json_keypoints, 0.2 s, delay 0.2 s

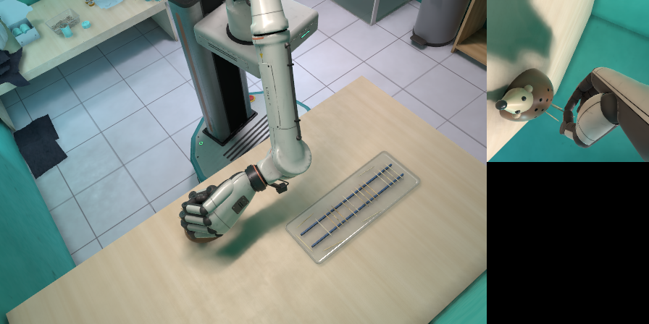R 347 -578 92, -84 -45 -30, 48 -88 -3, 0, tips 24 58 154, 27 74 157, 9 62 100, -14 58 90, -30 56 81. Base. Camera 821 -728 954, -44 34 -83, 73 68 -11
{"arm": {"points": [447.5, -524.3, 128.1, 341.8, -569.1, 91.9, 351.3, -586.6, 91.3], "thumb": [24.2, 58.5, 154.2], "index": [26.5, 74.2, 156.6], "middle": [9.1, 61.7, 100.1], "ring": [-14.3, 57.9, 89.6], "little": [-30.2, 56.3, 80.8]}, "base": [0.0, 0.0, 0.000]}

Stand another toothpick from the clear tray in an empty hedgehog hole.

{"arm": {"points": [448.2, -522.9, 123.2, 342.3, -567.6, 87.1, 352.1, -585.7, 86.4], "thumb": [24.9, 61.3, 152.6], "index": [26.9, 71.9, 155.1], "middle": [8.9, 61.9, 100.5], "ring": [-14.4, 58.0, 89.7], "little": [-30.0, 56.2, 80.3]}, "base": [0.1, 0.2, 0.000]}
